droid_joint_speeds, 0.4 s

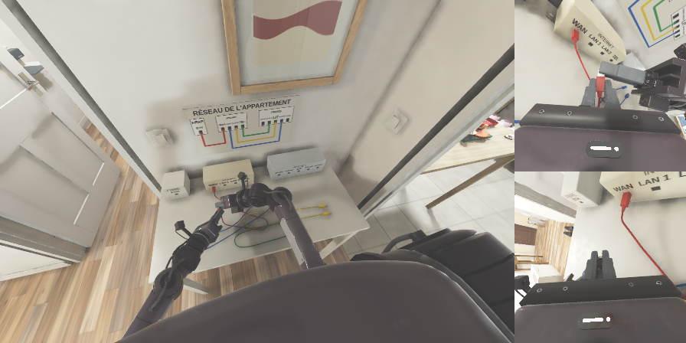R joints 0 -6 0 91 -59 -44 52, 496 20 100, 38 69 -62, 27 -72 -64, 7. L joints -14 23 -30 101 -5 -6 59, 466 29 88, 76 -56 -33, -21 -69 69, 14. Torso joints 854. Base. Head -18 51. Camera 126 -23 739, 60 -20 -78, -31 -95 0

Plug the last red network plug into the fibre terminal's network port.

[0.00, 0.00, 0.00, 0.00, 0.00, 0.00, 0.00, 0.82, 0.00, 0.00, 0.00, 0.00, 0.00, 0.00, 0.00, 1.00, 0.000, 0.000, 0.000, 0.000, 0.00, 0.00]
